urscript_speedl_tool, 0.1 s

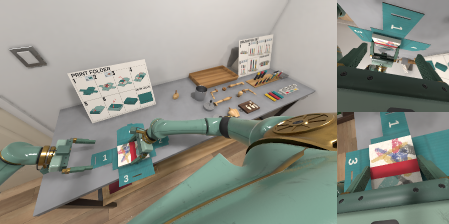R -182 558 219, -70 67 -23, -33 -1 95, 104. L -346 503 185, 75 61 26, -32 0 95, 110. Base. Camera 581, 0 76 65, 100 0 0

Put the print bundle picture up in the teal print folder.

speedl(in_tool([-0.002, 0.001, 0.005, 0.00, 0.00, 0.00]), a=5) # right
rq_move(35) # right
speedl(in_tool([0.000, 0.000, 0.000, 0.03, 0.04, 0.04]), a=5) # left
rq_move(0) # left
set_base([0.000, 0.000, 0.00])
